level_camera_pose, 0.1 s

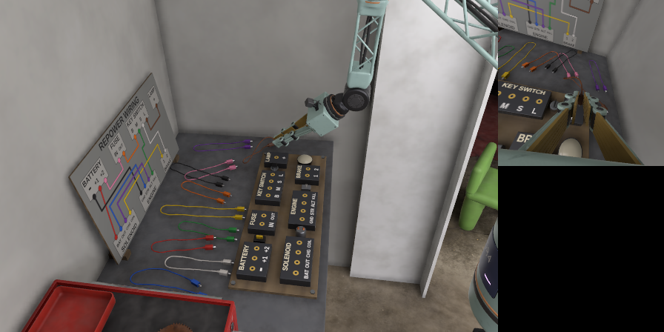R 65 910 1331, -73 65 23, 18 -15 97, 13. Base. Camera 1027, -3 61 79, 100 6 0
R516727583427565523518485597013 B500500500

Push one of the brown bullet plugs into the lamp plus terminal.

R517728582412544519518494598000
